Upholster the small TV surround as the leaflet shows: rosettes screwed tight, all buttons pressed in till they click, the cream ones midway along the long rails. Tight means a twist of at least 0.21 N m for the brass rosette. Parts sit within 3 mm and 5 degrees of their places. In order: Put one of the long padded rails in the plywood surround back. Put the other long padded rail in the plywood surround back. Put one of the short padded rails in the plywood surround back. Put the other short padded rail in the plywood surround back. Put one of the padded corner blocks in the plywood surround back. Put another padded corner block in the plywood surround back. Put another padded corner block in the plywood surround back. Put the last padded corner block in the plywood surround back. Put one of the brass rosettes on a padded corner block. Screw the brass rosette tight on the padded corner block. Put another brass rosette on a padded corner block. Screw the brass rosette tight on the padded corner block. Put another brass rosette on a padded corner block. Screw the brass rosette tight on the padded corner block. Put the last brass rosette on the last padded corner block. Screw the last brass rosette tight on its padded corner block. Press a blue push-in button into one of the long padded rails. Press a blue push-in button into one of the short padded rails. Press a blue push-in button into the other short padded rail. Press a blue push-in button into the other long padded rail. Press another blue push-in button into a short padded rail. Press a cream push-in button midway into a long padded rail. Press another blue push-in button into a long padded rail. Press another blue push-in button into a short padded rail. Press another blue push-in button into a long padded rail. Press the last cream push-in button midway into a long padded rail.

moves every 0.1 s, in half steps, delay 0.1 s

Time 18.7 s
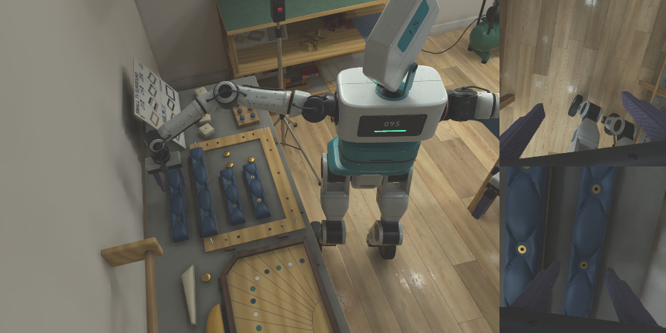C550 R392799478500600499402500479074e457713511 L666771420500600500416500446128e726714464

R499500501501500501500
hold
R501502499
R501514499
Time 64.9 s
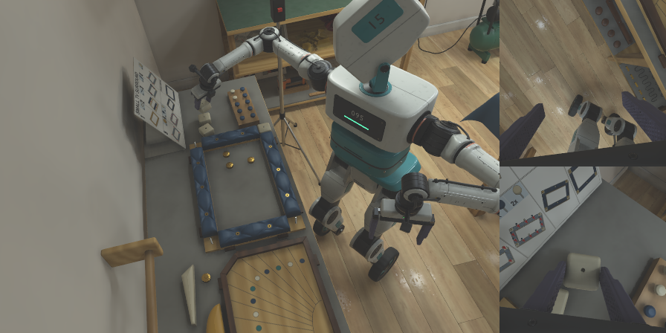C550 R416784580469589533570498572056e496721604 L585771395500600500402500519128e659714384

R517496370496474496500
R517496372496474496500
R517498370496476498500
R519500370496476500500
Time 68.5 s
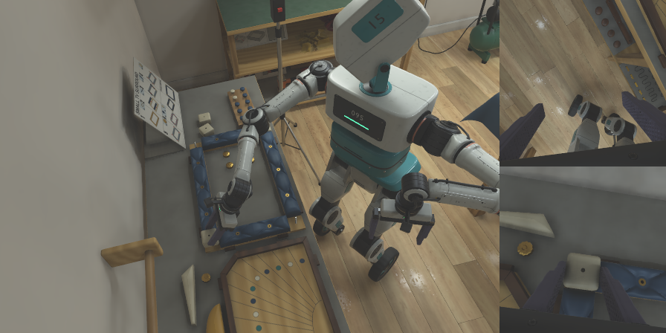C550 R433798419449585489479499598056e481738500 L585771395500600500402500519128e659714384

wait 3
R500498500500500500510
R500500500500500500508
hold
hold
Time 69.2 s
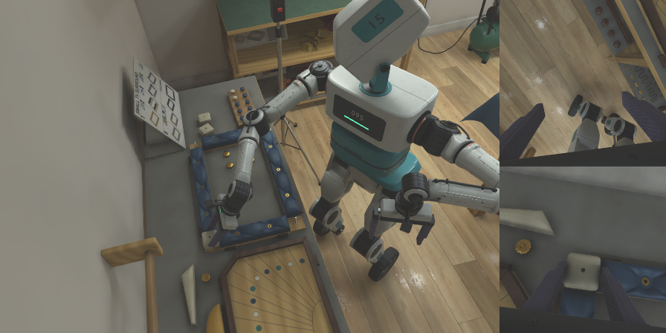C550 R433799419449585489478500598056e481739500 L585771395500600500402500519128e659714384

R500500502
hold
hold
hold
R516474508
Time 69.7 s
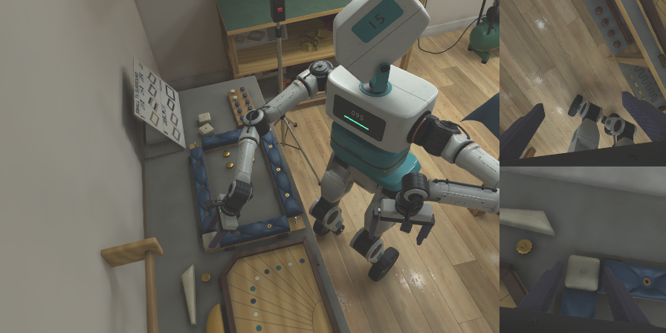C550 R433799419449585489478500598064e481739500 L585771395500600500402500519128e659714384

R528450518500502498500
R516454554496510494500
R497476594492518488510
R483488618490524484500
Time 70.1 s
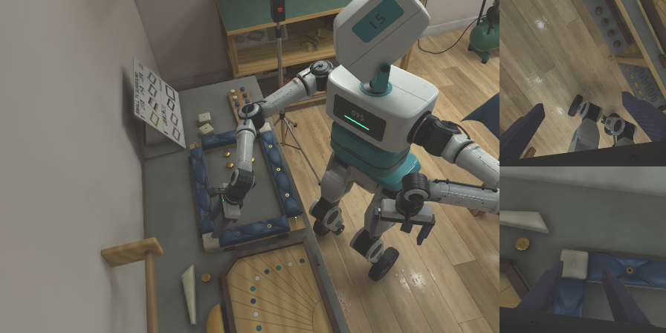C550 R436791430452587489485504599064e474737512 L585771395500600500402500519128e659714384

R481490622490526482500
R483490622492526482500
R483492622494526484500
R483492624494526484500
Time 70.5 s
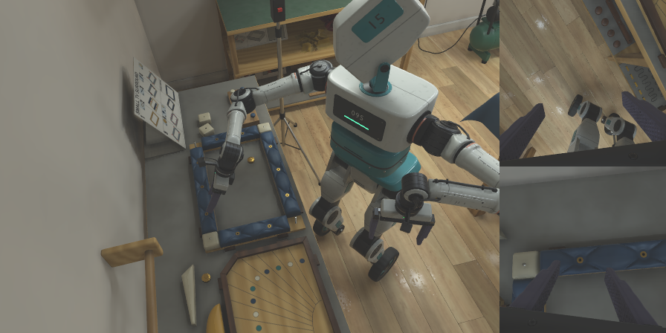C550 R433789454460591491503511599074e469738531 L585771395500600500402500519128e659714385

R483492624494526484500
R483494622494526484500
R483496622494526484500
R481498622496526484500
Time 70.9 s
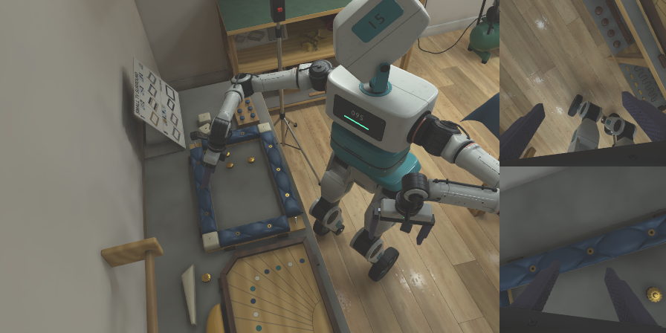C550 R429787480468595493524515596074e468737554 L585771395500600500402500519128e659714385

R481500622496526484500
R483502622498528484500
R483502622498528484500
R483506622498528486500
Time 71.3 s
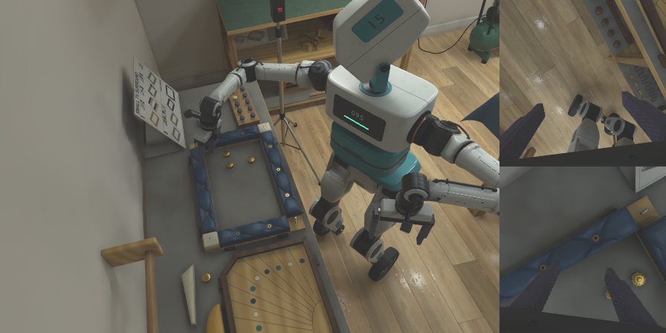C550 R424787511480598495547514587074e475733578 L585771395500600500402500519128e659714385

R483508622498526486500
R481508620500526486500
R483508620500528486500
R483510620502528486500
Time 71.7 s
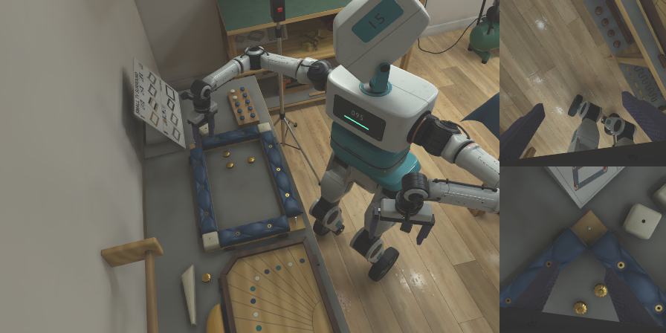C550 R421789538490599497565509575074e483728590 L585771395500600500402500519128e659714385

R483512620502528486500
R483520614502526488500
R485530604502522490500
R490544566502514494500
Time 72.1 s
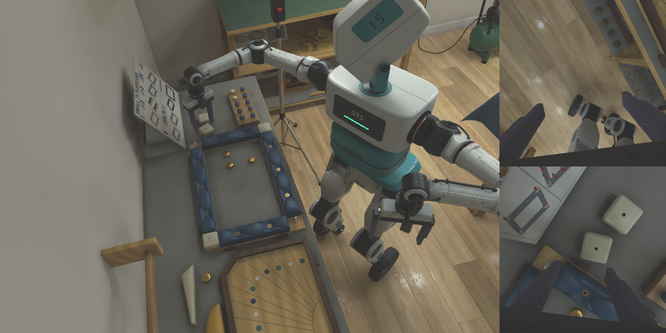C550 R417794563499600499579502561074e486726595 L585771395500600500402500519128e659714385

R496550530502508498500
R498534508
R500512500502500500500
hold
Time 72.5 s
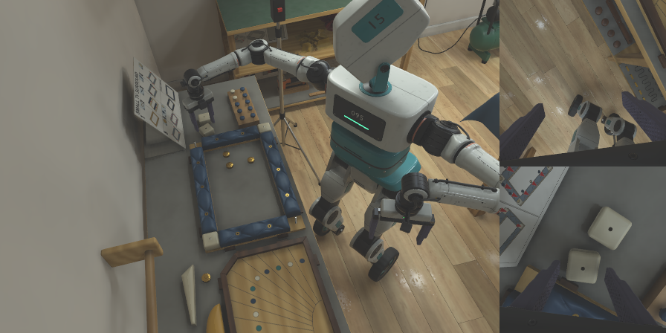C550 R417801567500600500581500558074e486727594 L585771395500600500402500519128e659714384

hold
R500510498
R500522498
R502524500
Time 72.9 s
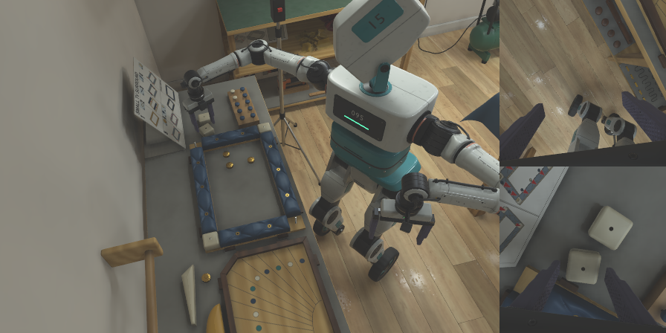C550 R416803567500600500581500558074e486727594 L585771395500600500402500519128e659714384

R502518500
R500510500
hold
hold
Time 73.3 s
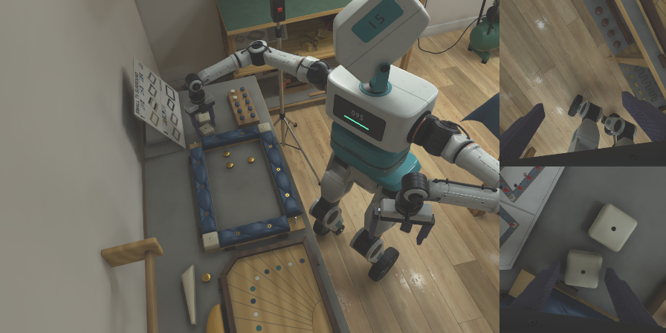C550 R417806567500600500581500558074e486728594 L585771395500600500402500519128e659714384

R500500500500500500460
R500500500500500500460
R500500500500500500460
hold
R500500500500500500460
R500500500500500500490
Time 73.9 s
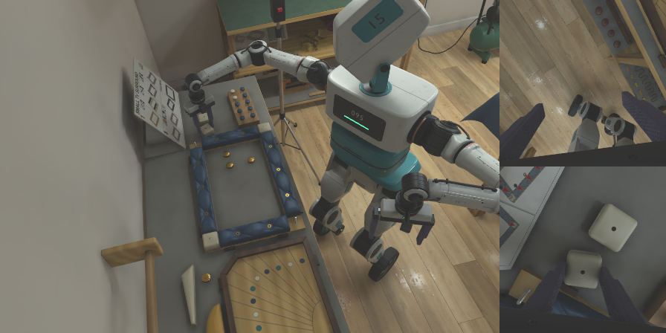C550 R417806567500600500581500558056e486728594 L585771395500600500402500519128e659714384

R500500500500500500490
R500500500500500500490
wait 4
R500474500
R500446500500502500500
R500428492500504500500
R500424478500510500500
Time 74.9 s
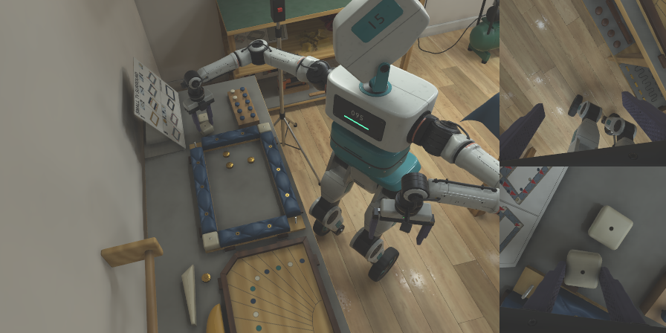C550 R417798566500600500582500558056e486726595 L585771395500600500402500519128e659714384

R502444454500520500500
R504470430500528500500
R502490414500536500500
R502498408500538498500e470512458
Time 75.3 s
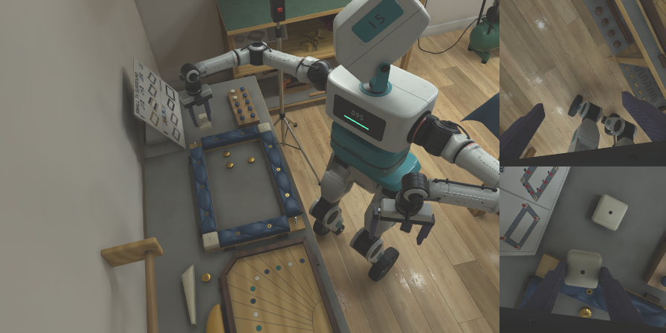C550 R417788557500600500589500546056e484727592 L585771395500600500402500519128e659714384

R504500422500532498500
R502498446500524500500
R500500472
R500500492498504500500
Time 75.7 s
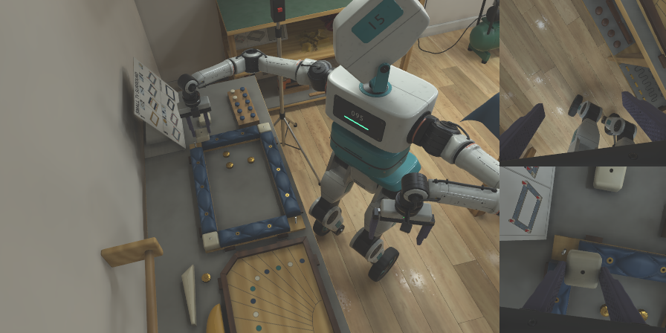C550 R417787540500600501598500522056e478730583 L585771395500600500402500519128e659714384

hold
hold
R474504504
R448508510
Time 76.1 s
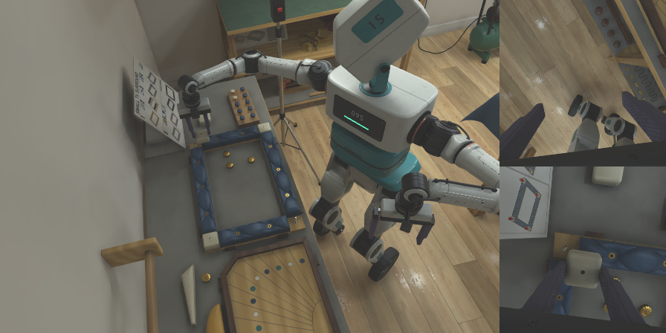C550 R417787540500600500598500521056e477730581 L585771395500600500402500519128e659714384

R448514510
R460518508
R478520504
R492524500
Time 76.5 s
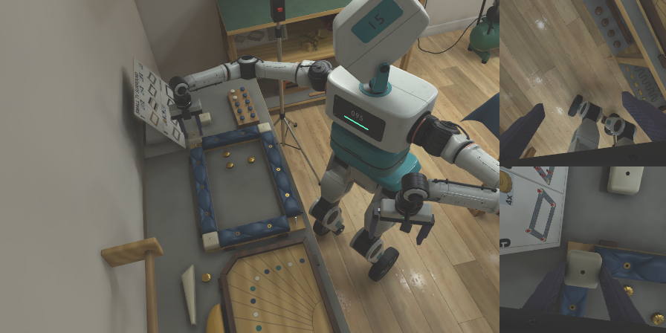C550 R407791541501600499598499521056e473732574 L585771395500600500402500519128e659714384

R498528502
R500530500
R500532500
R500532500
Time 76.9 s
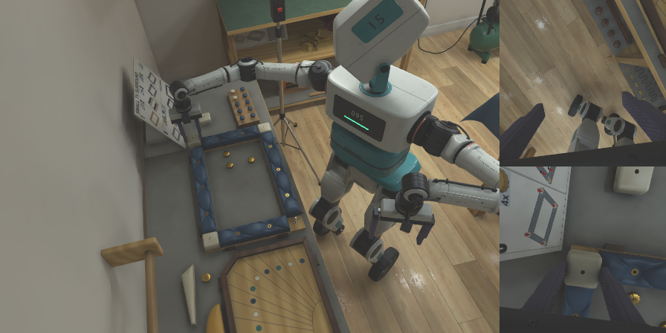C550 R406797542500600500598500521056e474734575 L585771395500600500402500519128e659714384

R502520500
hold
hold
hold
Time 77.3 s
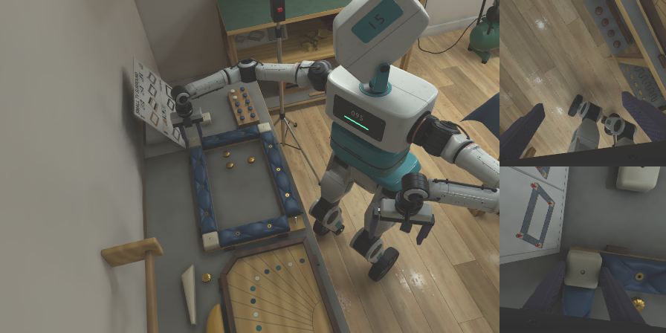C550 R407801542500600500598500521056e474734575 L585771395500600500402500519128e659714384

R500500500500500500510
R500500500500500500508
hold
hold
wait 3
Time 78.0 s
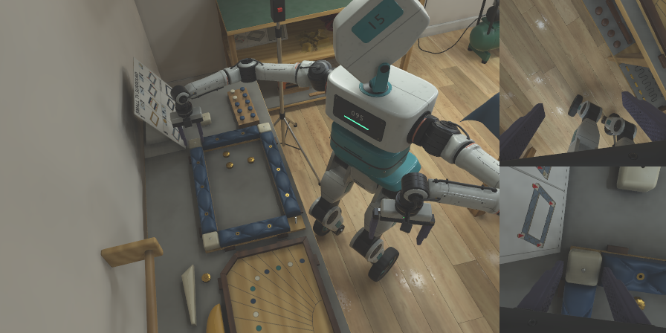C550 R406800541500600500598500521064e474734575 L585771395500600500402500519128e659714384

hold
R502474500
R502448508
R504448540
R510464576500500500510
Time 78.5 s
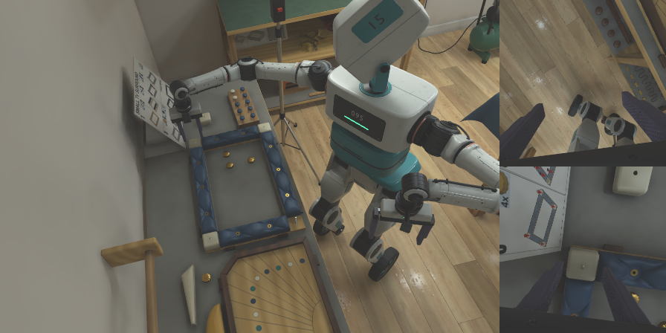C550 R407792545500600500598500521064e475732577 L585771395500600500402500519128e659714384

R515480598500498500500
R517490608
R515498610
R515506608
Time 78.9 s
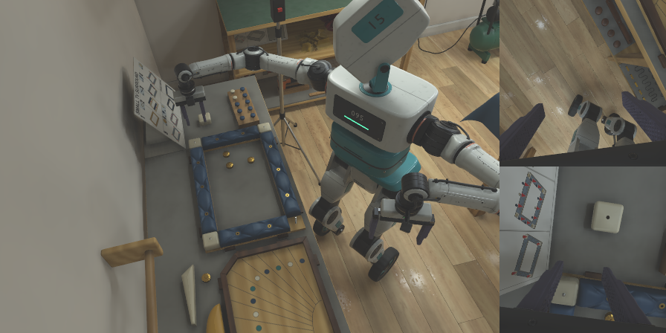C550 R410789568500600500597500522074e482728590 L585771395500600500402500519128e659714384

R515522600
R512538588
R506546556
R502546522
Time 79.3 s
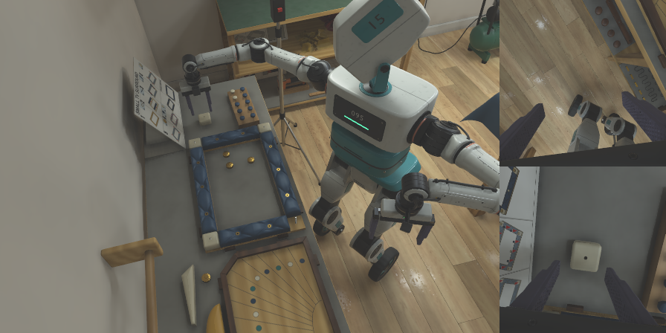C550 R413797586500600500598500522074e487725596 L585771395500600500402500519128e659714384

R500530504
hold
hold
hold
R500512500
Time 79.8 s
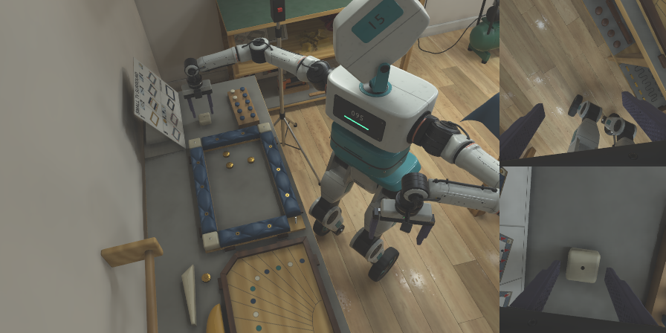C550 R413800587500600500598500522074e487726596 L585771395500600500402500519128e659714384

R500524498
R500526498
R500518500
R500510500
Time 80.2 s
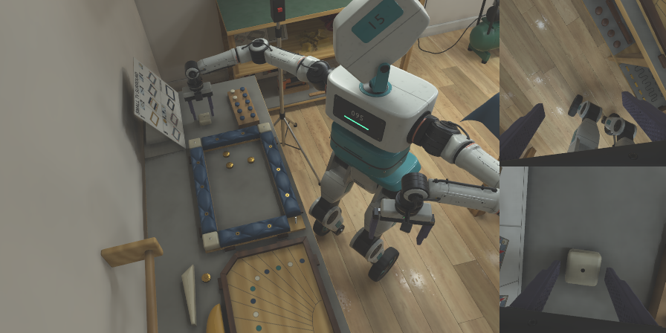C550 R413804587500600500598500522074e487727595 L585771395500600500402500519128e659714384

hold
hold
R502500502500500500460
R502500502500500500460
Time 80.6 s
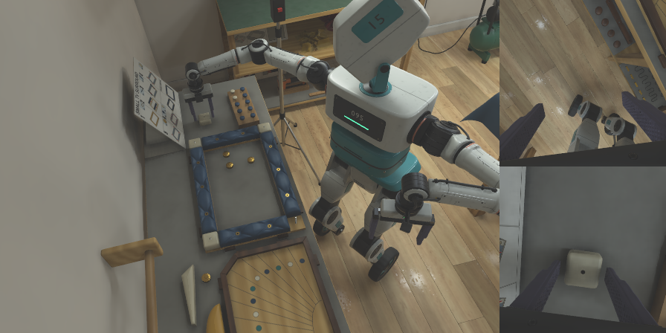C550 R413806587500600500598500522074e487727595 L585771395500600500402500519128e659714384

R500500500500500500460
hold
R500500500500500500460
R500500500500500500490
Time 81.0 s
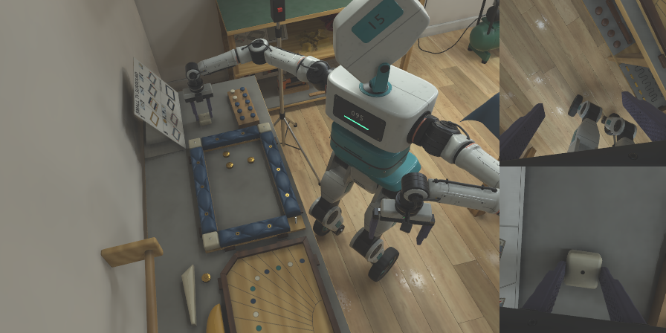C550 R413806587500600500598500522056e487727595 L585771395500600500402500519128e659714384

R500500500500500500490
R500500500500500500490
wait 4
R500466500
R502432496500498500500
R514416482500494500500
R528420460502486500500
